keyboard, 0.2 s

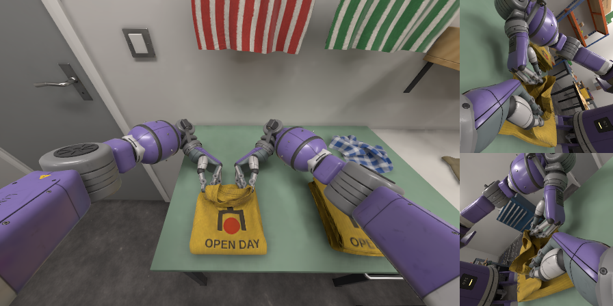R 52 381 239, -1 15 -99, -93 37 7, 0, tips 16 39 126, 23 51 126, 8 51 126, -13 47 121. L -62 381 240, 0 15 -99, -93 -37 -6, 0, tips 15 -37 126, 22 -51 126, 5 -50 125, -13 -47 122. Base. Head 0 45. Camera 1250, 0 71 71, 100 0 0

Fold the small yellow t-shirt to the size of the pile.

R> f10 w7 L> f10 w7 i1
